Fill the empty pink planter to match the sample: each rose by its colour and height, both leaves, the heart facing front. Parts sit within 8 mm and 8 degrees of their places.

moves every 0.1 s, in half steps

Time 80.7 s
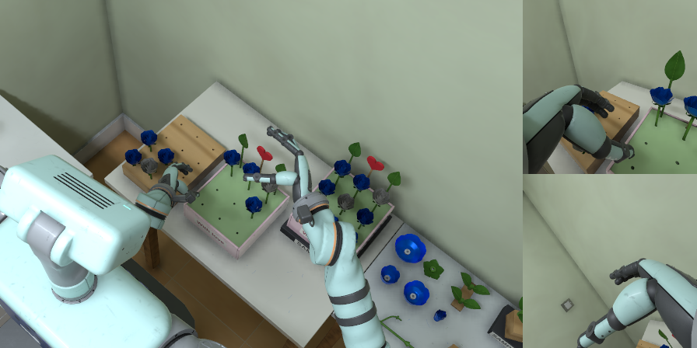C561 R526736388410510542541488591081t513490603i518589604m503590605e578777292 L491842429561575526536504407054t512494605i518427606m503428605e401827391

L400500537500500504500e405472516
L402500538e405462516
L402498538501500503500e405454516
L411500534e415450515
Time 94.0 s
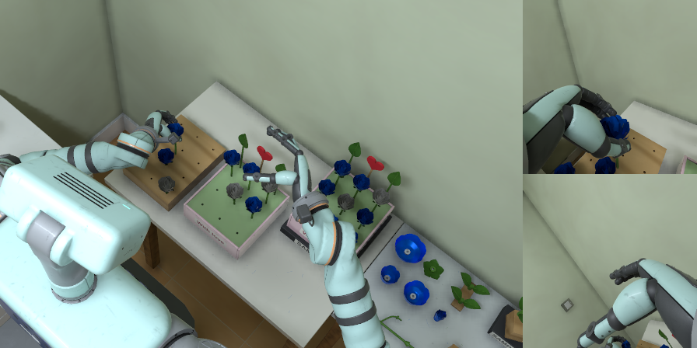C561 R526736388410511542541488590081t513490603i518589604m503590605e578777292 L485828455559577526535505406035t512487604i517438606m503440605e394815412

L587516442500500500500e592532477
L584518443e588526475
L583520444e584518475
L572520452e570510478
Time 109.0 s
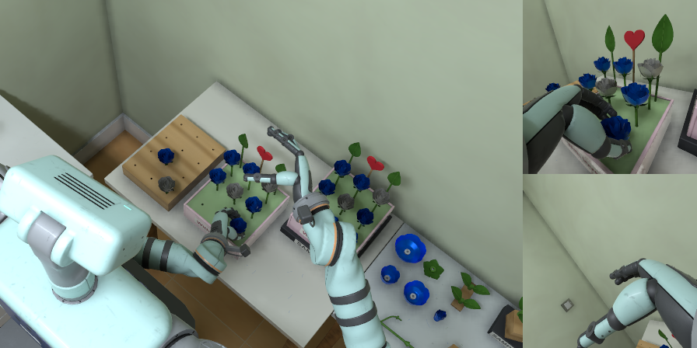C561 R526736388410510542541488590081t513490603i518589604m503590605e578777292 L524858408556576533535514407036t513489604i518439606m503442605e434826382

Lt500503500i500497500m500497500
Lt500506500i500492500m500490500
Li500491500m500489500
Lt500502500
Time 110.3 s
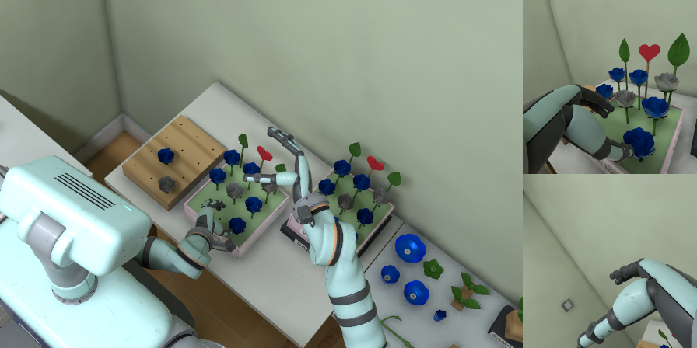C561 R526736388410510542541488590081t513490603i518589604m503590605e578777292 L513849409557576532535514407053t512494604i518428606m503428605e424829382

L421496565e418500538
L422500570502500497500e418500515
L422500570e418496510
L420500569502500497500e420488523
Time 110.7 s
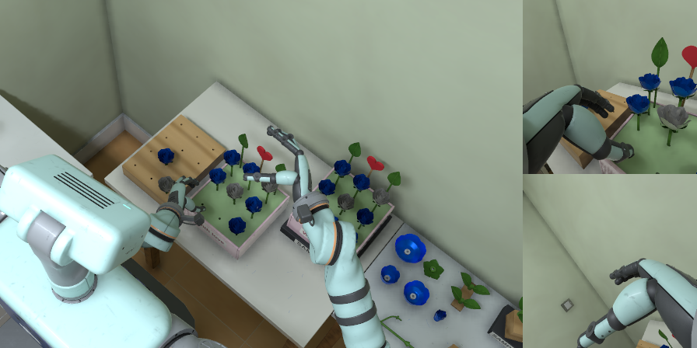C561 R526736388410510542541488591081t513490603i518589604m503590605e578777292 L496849424558575532535513407053t512494604i518427606m503428605e405828388

L422500570e421484517
L422500570502500497500e424478519
L422500570e426468531
L425502570e431460536
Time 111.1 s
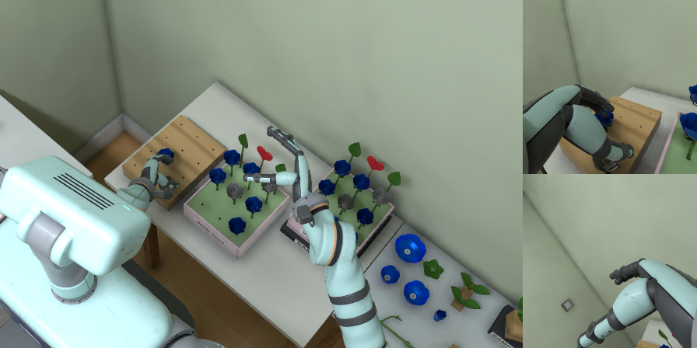C561 R526736388410510542541488590081t513490603i518589604m503590605e578777292 L479850440560573532534513407053t512494604i518427606m503428605e388823393

L432504565501500498500e441460533
L445506556e454466527
L467510541e478486510
L487512527e499502495
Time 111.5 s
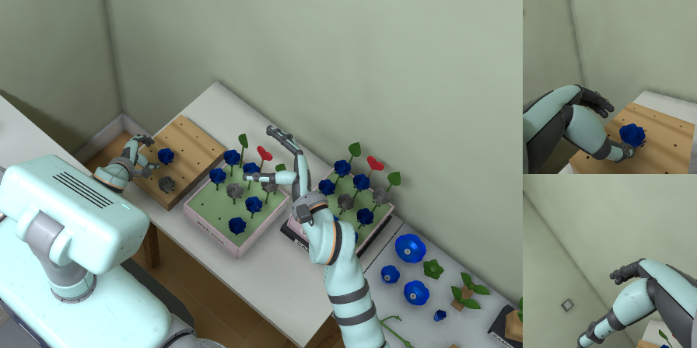C561 R526736388410511542541488590081t513490603i518589604m503590605e578777292 L468852452561572532534513407053t512494604i518427606m503428605e378816399

L497508512e505506491
hold
hold
hold
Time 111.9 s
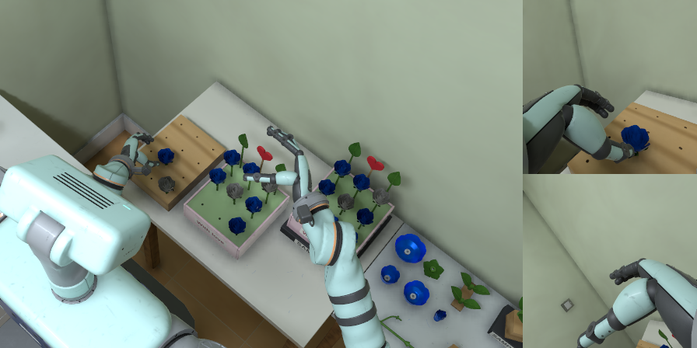C561 R526736388410511542541488590081t513490603i518589604m503590605e578777292 L468853454561572533534513407053t512494604i518427606m503428605e378817398

L499496497501500498500
hold
L506504501
L517518507
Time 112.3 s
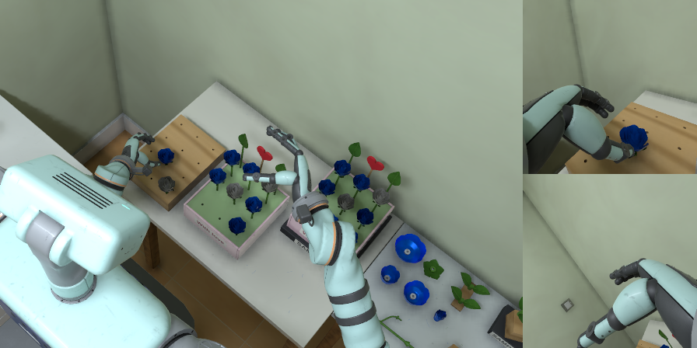C561 R526736388410511542541488590081t513490603i518589604m503590605e578777292 L469854455561572533534513407053t512494604i518427606m503428605e379817398

L524526510
L528530512
L525526512501498498500t500495500i500504500m500505500
L519520511e526506511
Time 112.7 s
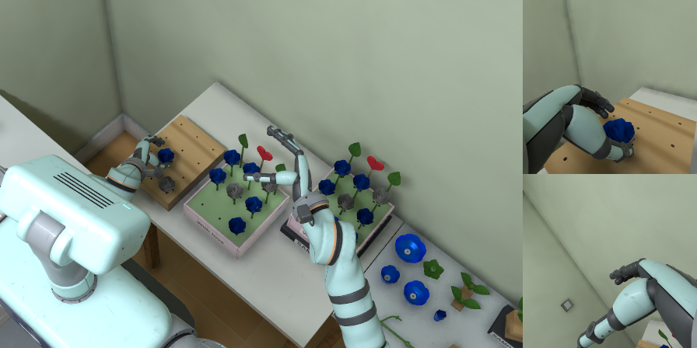C561 R526736388410511542541488590081t513490603i518589604m503590605e578777292 L475861457561571534535514407049t513492605i518429606m503430605e386820399

L511512504t500495500i500504500m500505500
Lt500496500i500504500m500505500
L498498499t500496500i500505500m500505500
Lt500496500i500505500m500505500
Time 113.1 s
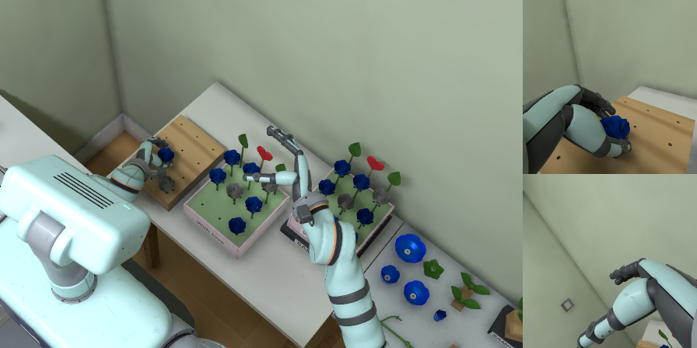C561 R526736388410511542541488590081t513490603i518589604m503590605e578777292 L476862458561571534535513407039t513487605i518435606m503436605e388820400

Lt500501500i500506500m500505500
Li500506500m500505500
Li500501500m500505500
Lm500505500
Lt500498500i500503500m500501500
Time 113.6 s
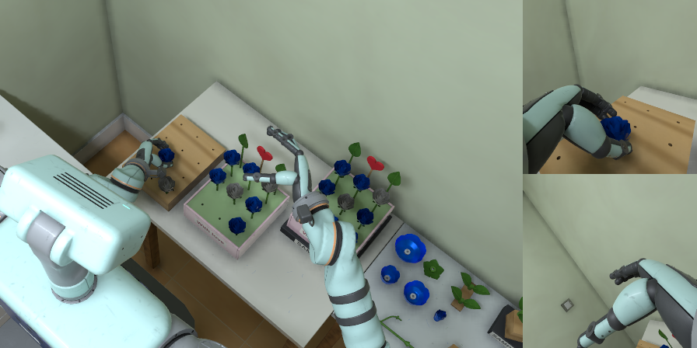C561 R526736388410511542541488590081t513490603i518589604m503590605e578777292 L476862458561571534535514407037t512490605i518438606m503442606e388820400

Lt500494499i500506499m500501499
Li500505499
L499498497m500502499
Lt501495500
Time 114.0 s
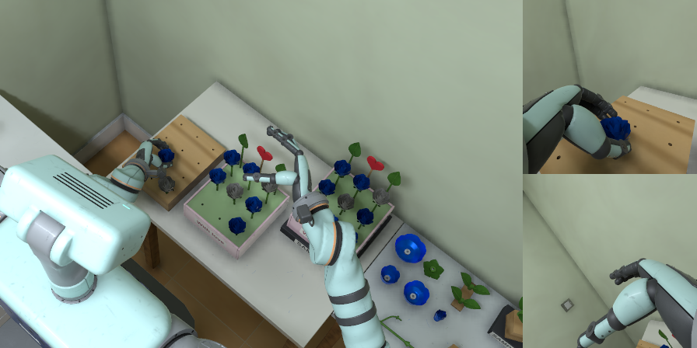C561 R526736388410511542541488590081t513490603i518589604m503590605e578777292 L476862458561571534535514407034t512488604i518440605m503442605e388820400

hold
hold
L498478499
L497458501499502502500t500497500
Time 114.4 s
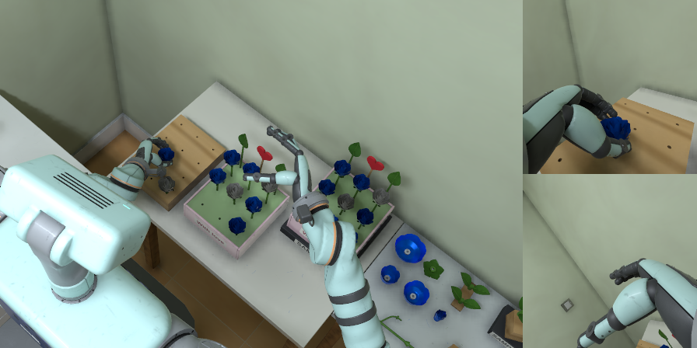C561 R526736388410511542541488590081t513490603i518589604m503590605e578777292 L476859458561572534535513407034t513488604i518440605m503442605e388820400

L497440501i500503500m500501500
L502430497i500502500e491490511
L511436485t500497500e503498506
L523450472t500498500e519510495
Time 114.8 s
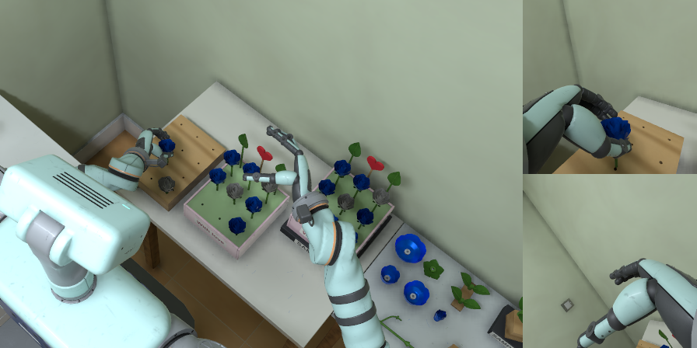C561 R526736388410511542541488590081t513490603i518589604m503590605e578777292 L477846456561572533534513407034t513488605i518441606m503442605e386819401

L542466452e540524479
L560478433e558532469
L567488424e566532462
L569490425e568528459
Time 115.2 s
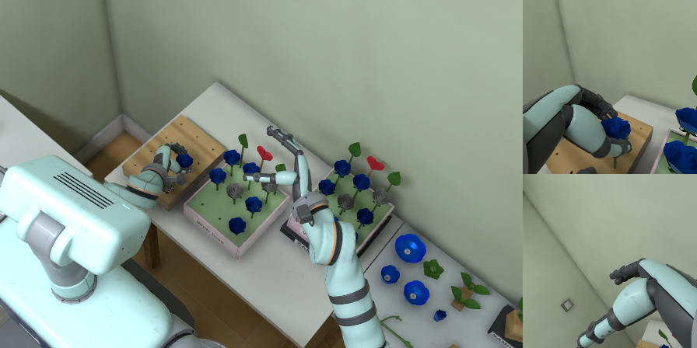C561 R526736388410511542541488590081t513490603i518589604m503590605e578777292 L491842442561572533535513407034t513488605i518441606m503442605e398825395

L566492425e571522458
L566494425e568518459
L564492426e568512459
L559492430498500499500e563508460
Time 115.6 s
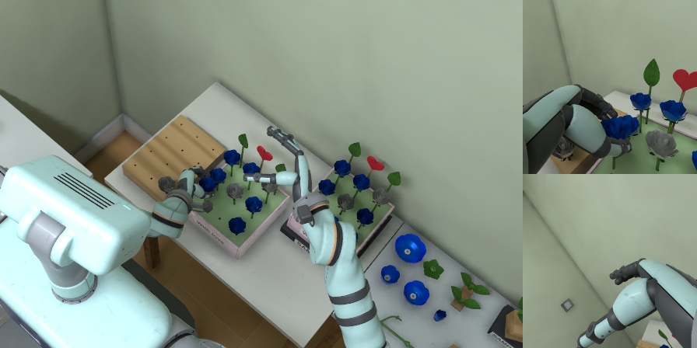C561 R526736388410510542541488590081t513490603i518589604m503590605e578777292 L506841425561572533535513407034t513488605i518441606m503442605e413829385

L549498443e551502467
L537506457e536500477
L519518476e517500491
L504526493
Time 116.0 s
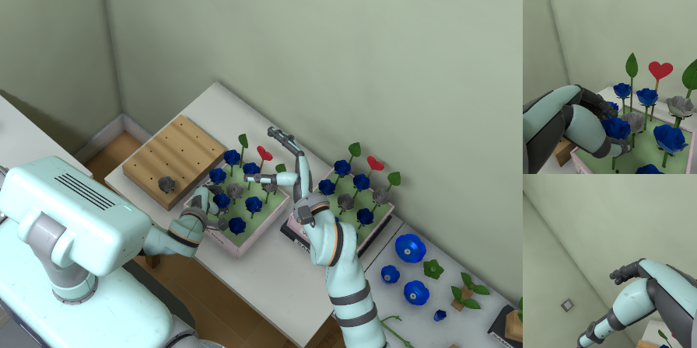C561 R527736388410510542541488590081t513490603i518589604m503590605e578777292 L513844417561572533535513407033t513488605i518441606m503442605e421829380

L497516501
L496502500
hold
hold
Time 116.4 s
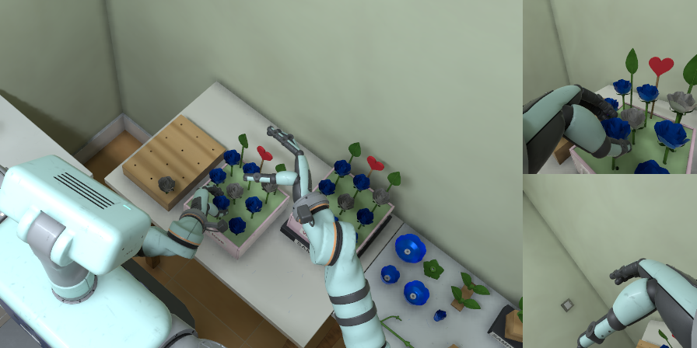C561 R526736388410510542541488590081t513490603i518589604m503590605e578777292 L513846417561572533535513407033t513488605i518441606m503442605e421830380

L498500499508500491500
L496502500513500482500
L495502501509500489500
hold
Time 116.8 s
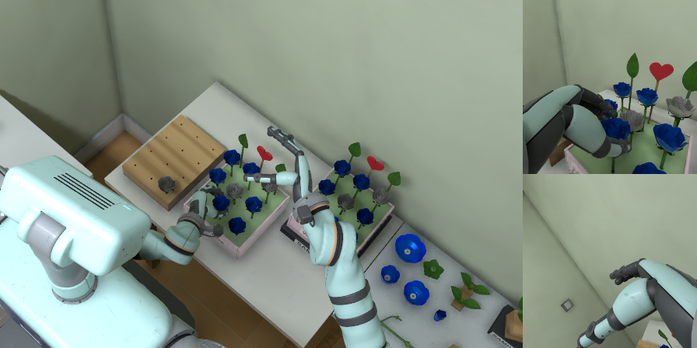C561 R526736388410510542541488590081t513490603i518589604m503590605e578777292 L513846418566565537536516408033t513488605i518441606m503442605e418830381

L498496499501500498500
hold
hold
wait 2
L496498502
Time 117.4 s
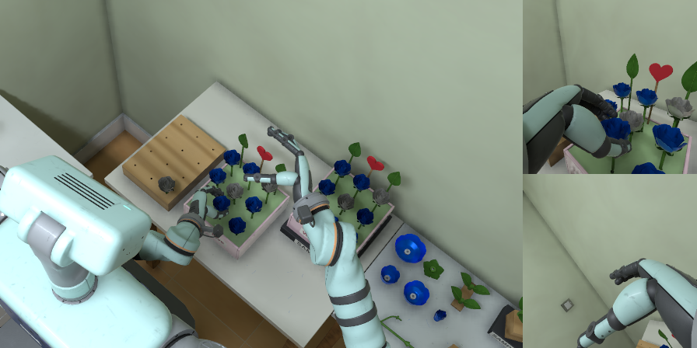C561 R526736388410510542541488590081t513490603i518589604m503590605e578777292 L513846417567565537536516408033t513488605i518441606m503442605e418830381

hold
L495496501
L496496500
hold
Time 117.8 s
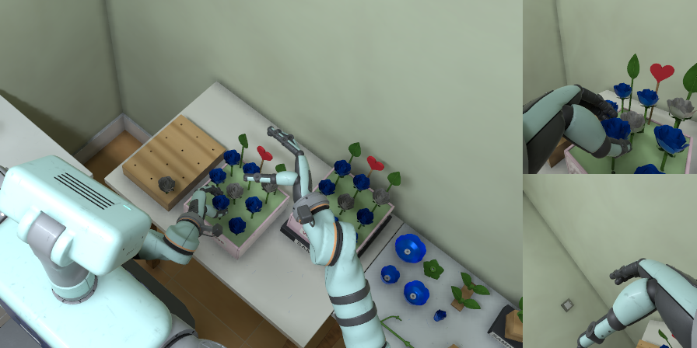C561 R526736388410510542541488590081t513490603i518589604m503590605e578777292 L513846418567565537536516408033t513488605i518441606m503442605e418830381

hold
L499500497
L499500495
L499500497
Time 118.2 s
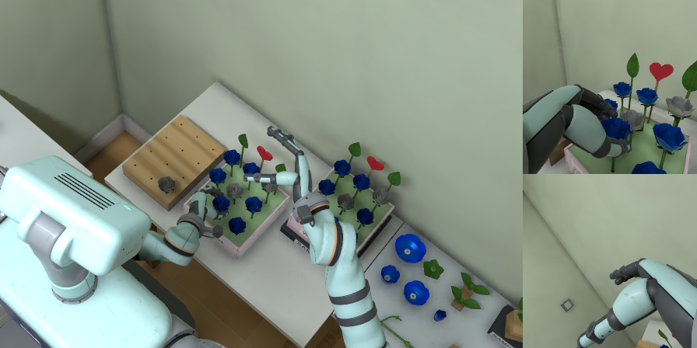C561 R526736388410510542541488590081t513490603i518589604m503590605e578777292 L513846417567565537536516408033t513488605i518441606m503442605e418830381

L497502501
L498504503
L498504503
L497504501
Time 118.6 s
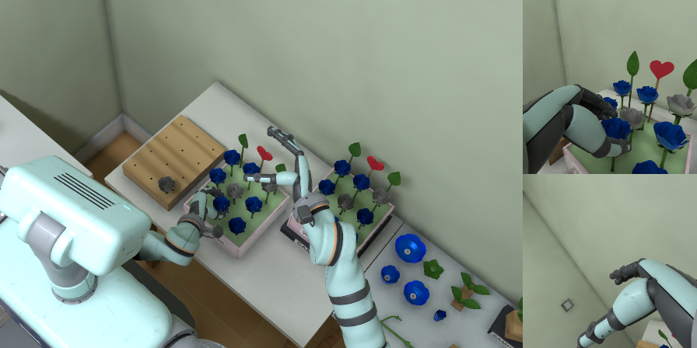C561 R526736388410510542541488590081t513490603i518589604m503590605e578777292 L513848418567565537536516408033t513488605i518441606m503442605e418830381

L497504501
hold
hold
hold
L497508498
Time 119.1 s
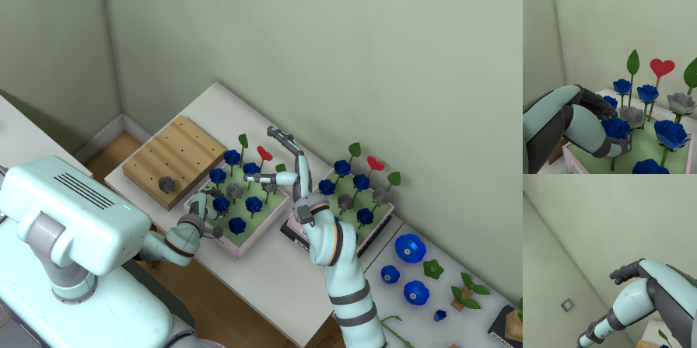C561 R526736388410510542541488590081t513490603i518589604m503590605e578777292 L513848418567565537536516408033t513488605i518441606m503442605e418830381

L497518498e499498506
L497524498e500498507
L497526498e501500503
L497524498
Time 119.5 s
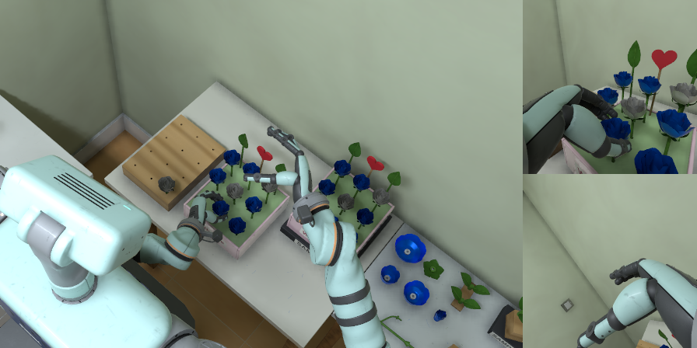C561 R526736388410510542541488590081t513490603i518589604m503590605e578777292 L513854417567564537536516408033t513488605i518441606m503442605e418829382

L497518498
L498512499
L497506501
L497502501t500499500i500501500
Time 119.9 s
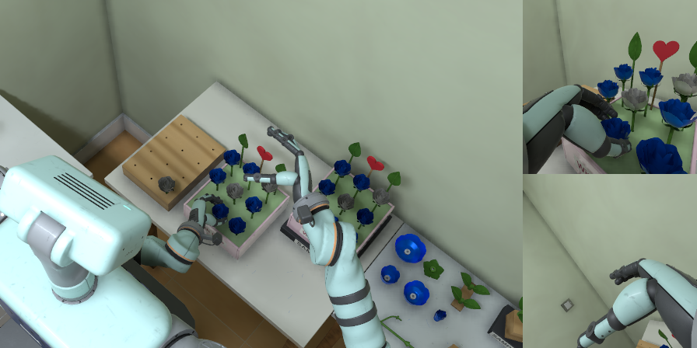C561 R526736388410510542541488590081t513490603i518589604m503590605e578777292 L513857417567565537536516408033t513488605i518442606m503442605e418830382

Lt500501500i500499500m500499500
Lt500502500i500498500m500498500
Lt500503500i500497500m500497500
Lt500503500i500497500m500497500
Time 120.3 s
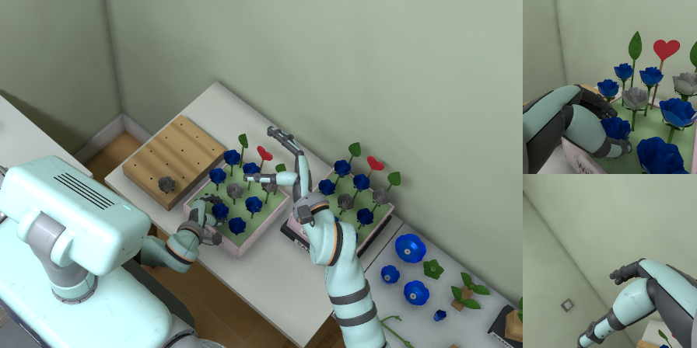C561 R526736388410510542541488590081t513490603i518589604m503590605e578777292 L513858417567565537536516408036t512489605i518440606m503440605e418830382

Lt500506500i500493500m500493500
Li500490500m500490500
Lt500502500
Lt500499500i500496500
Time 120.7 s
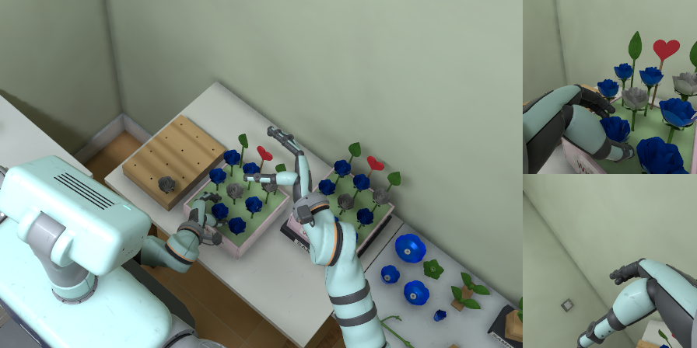C561 R526736388410510542541488590081t513490603i518589604m503590605e578777292 L513858417567565537536516408051t512494605i518430606m503431605e418830382

hold
hold
L484482491499500497500t500501500i500498500m500498500
L467468485
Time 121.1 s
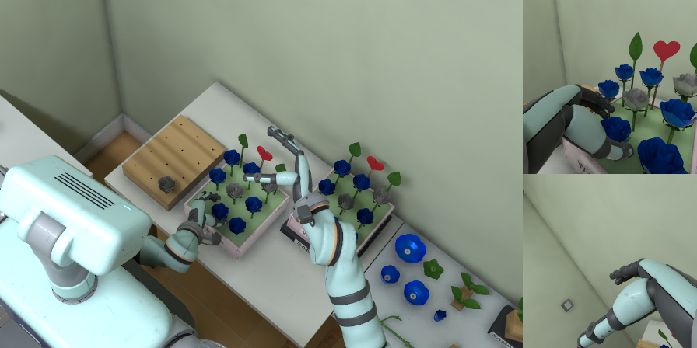C561 R526736388410510542541488590081t513490603i518589604m503590605e578777292 L512856417567564537536516408051t512493605i518429606m503429605e417830381

L449464489500500500500m500498500
L433466496499500502500
L417476516497500505500
L404488537496498507500
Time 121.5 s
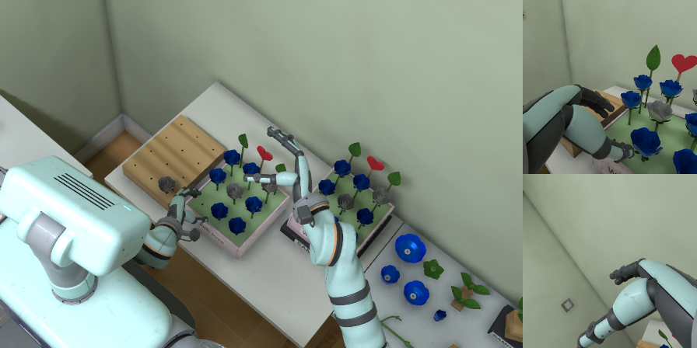C561 R526736388410510542541488590081t513490603i518589604m503590605e578777292 L497850417566566536535515408054t512494605i518428606m503428605e403830379

L401496547496498507500
L402500549496500507500
L411502546496500507500
L425504542496498507500e436470523
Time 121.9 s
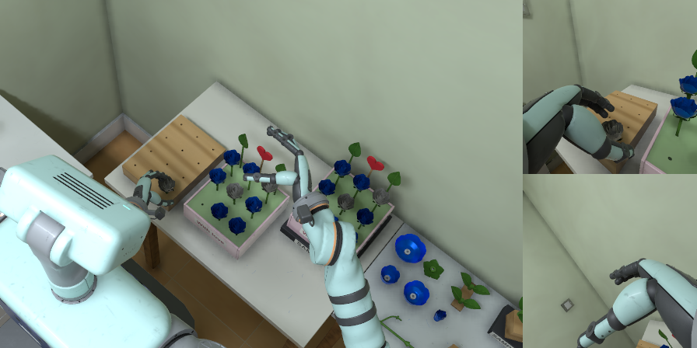C561 R526736388410510542541488590081t513490603i518589604m503590605e578777292 L477850427562571533535513407054t512494605i518427606m503427605e384825383

L450508534
L477514524
L493510512
L498500503499500502500
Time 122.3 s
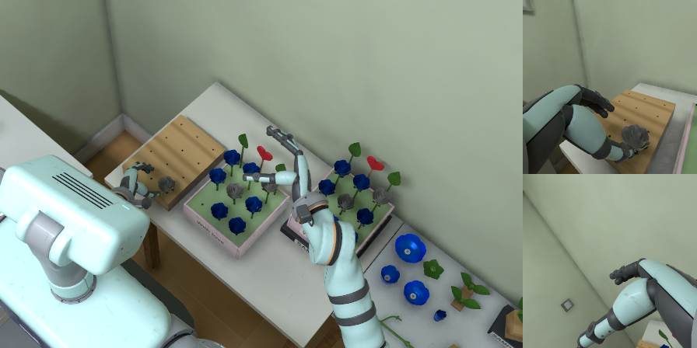C561 R526736388410511542541488590081t513490603i518589604m503590605e578777292 L470853433561572533535513407054t512494605i518427606m503427605e378821386

hold
hold
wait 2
L499498497
L502498497
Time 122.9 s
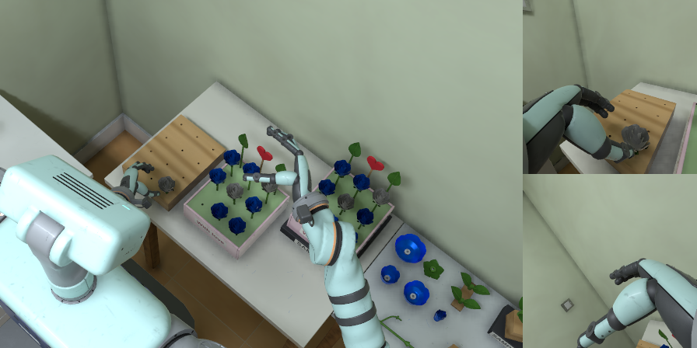C561 R526736388410511542541488590081t513490603i518589604m503590605e578777292 L470853433560573532535512407054t512494605i518427606m503427605e378821386

hold
hold
hold
L509508505
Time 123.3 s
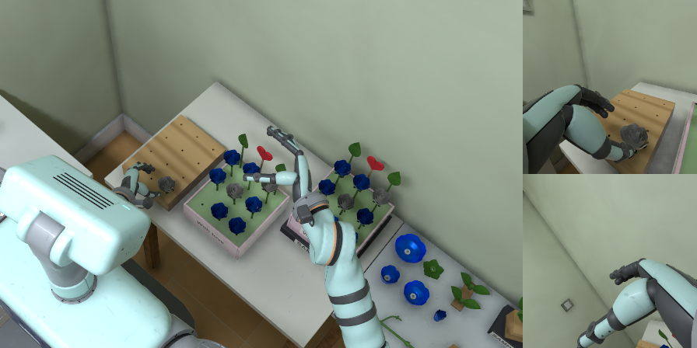C561 R526736388410511542541488590081t513490603i518589604m503590605e578777292 L470853433560573532535512407054t512494605i518427606m503427605e379822386

L520522514e523512500
L525530517502500501500e532516493
L526530515t500498500i500501500m500503500e533514496
L522524510t500495500i500504500m500505500
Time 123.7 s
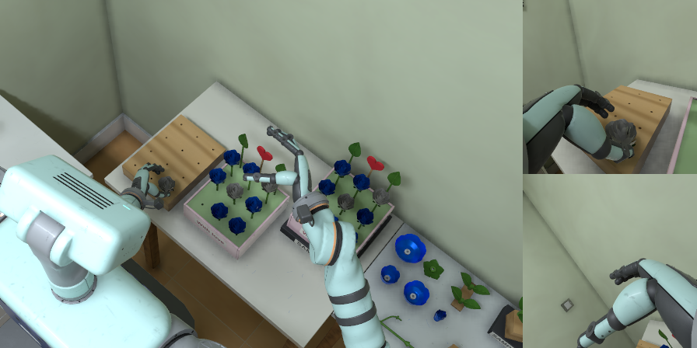C561 R526736388410511542541488590081t513490603i518589604m503590605e578777292 L476860436560573533535513407052t512493605i518428606m503429605e385824386

L515516506m500505500
L507506504t500496500i500504500m500505500
Lt500496500i500504500m500505500
Lt500496500i500505500m500505500
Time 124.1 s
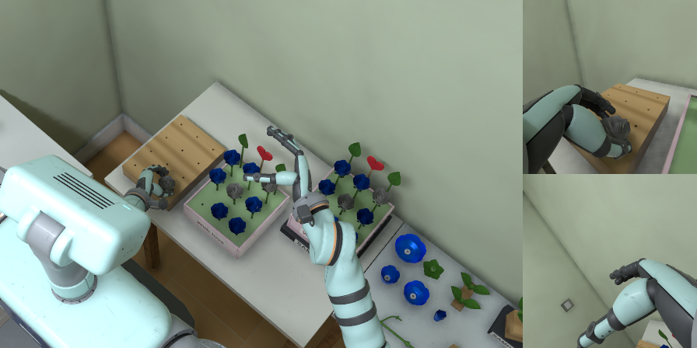C561 R526736388410511542541488590081t513490603i518589604m503590605e578777292 L478862437560573533535513407041t513488605i518433606m503435605e388825386

Lt500496500i500505500m500505500
Lt500501500i500506500m500505500
Li500506500m500505500
Li500501500m500505500
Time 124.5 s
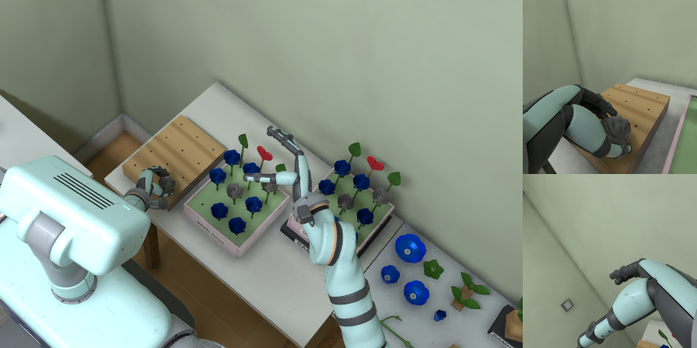C561 R526736388410510542541488590081t513490603i518589604m503590605e578777292 L478862437560573533535513407037t512489605i518439606m503441605e388825386

Lm500505500
L498494499t500498500i499503500m500501500
L497480498t500495499i499505499
L497460498500502500500m500500499
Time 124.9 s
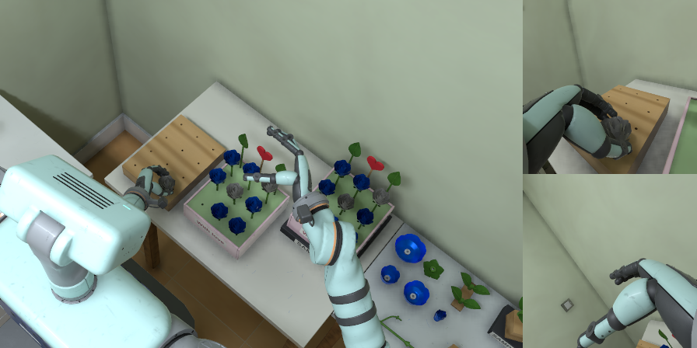C561 R526736388410510542541488590081t513490603i518589604m503590605e578777292 L478859437560573533535513407035t512489604i517440606m503442606e387825386

L498440499t501496500i500503499m500501499e494496506
L501430498e500498504
L511438493t501497500e514504499
L526450487e531512495
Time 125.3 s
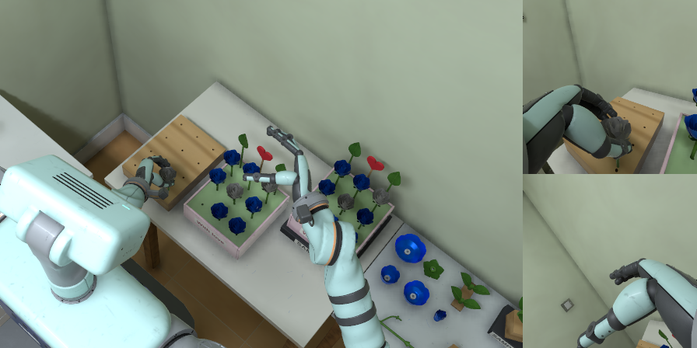C561 R526736388410511542541488590081t513490603i518589604m503590605e578777292 L479846436560573532534513407035t513489605i518440605m503442605e388825386

L550464478t500497500e554518490
L568474470i500502500e574520485
L572482468e576516484
L567488467e570512487
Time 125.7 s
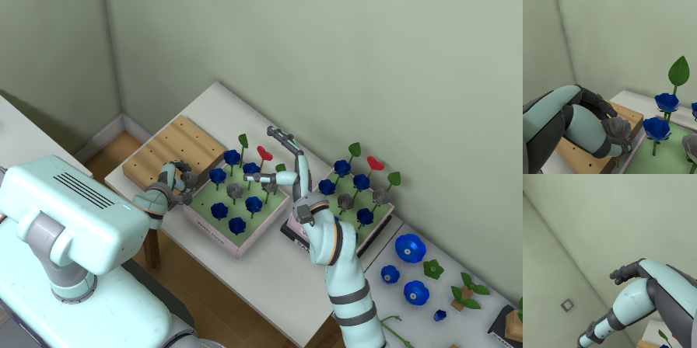C561 R526736388410510542541488590081t513490603i518589604m503590605e578777292 L494842430560573533534513407034t513489605i518440606m503443605e402829383

L552498475e554506490
L535508483e536502493
L517516491e517500498
L502520497e501500503
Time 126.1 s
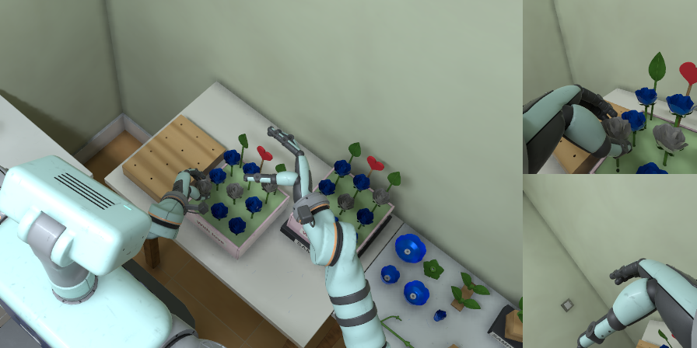C561 R526736388410510542541488590081t513490603i518589604m503590605e578777292 L501845427560573533534513407034t513488605i518441606m503443605e410830382

L496512500e498500503
L496502500t499498500e499500502
hold
L498498499500498500500
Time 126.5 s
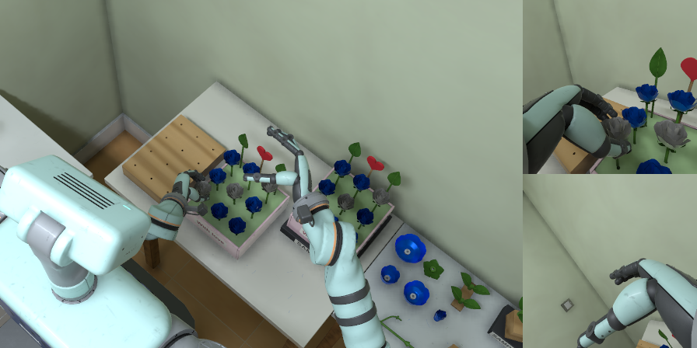C561 R526736388410510542541488590081t513490603i518589604m503590605e578777292 L501846427560573533534513407034t512488605i518441606m503443605e410830382

hold
hold
L498500499
L499502497
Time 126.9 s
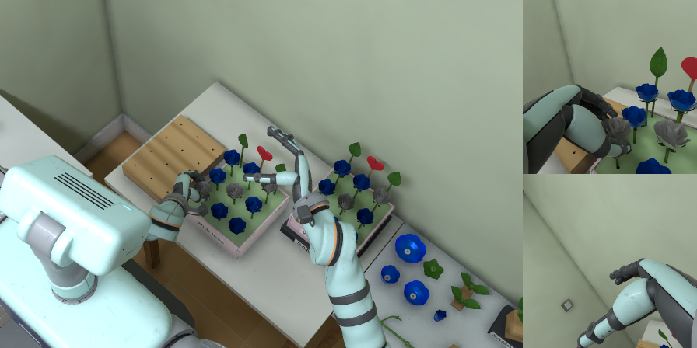C561 R526736388410510542541488590081t513490603i518589604m503590605e578777292 L501846427560573533535513407034t512488605i518441606m503443605e410830382

L500504500
L499506502
L496506502
L497504501
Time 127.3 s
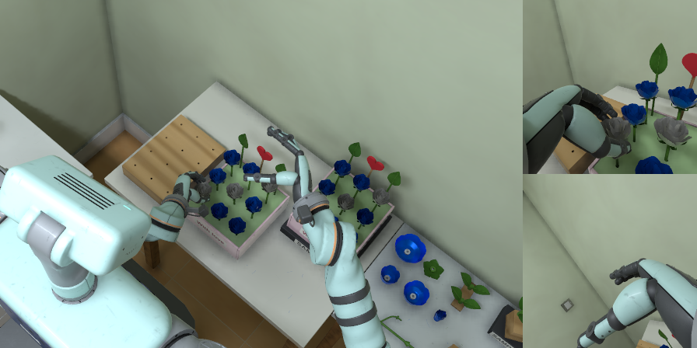C561 R526736388410510542541488590081t513490603i518589604m503590605e578777292 L501848427560573533535513407034t512488605i518441606m503443605e410830382

L498502499
hold
hold
hold
L497508501
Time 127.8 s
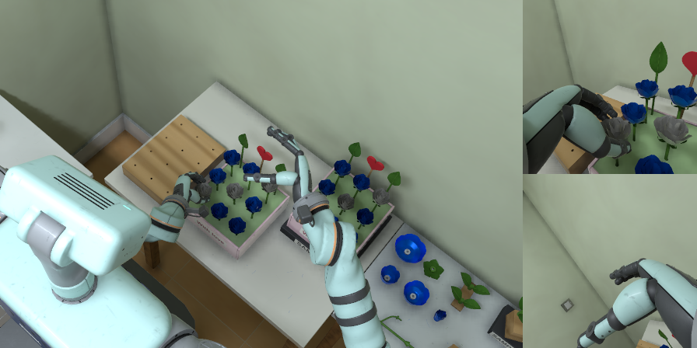C561 R526736388410510542541488590081t513490603i518589604m503590605e578777292 L501848427560573533535513407034t512488605i518441606m503443605e410830382

L497518501499500497500
L496524500t501498500
L496526500e495498509
L497522498
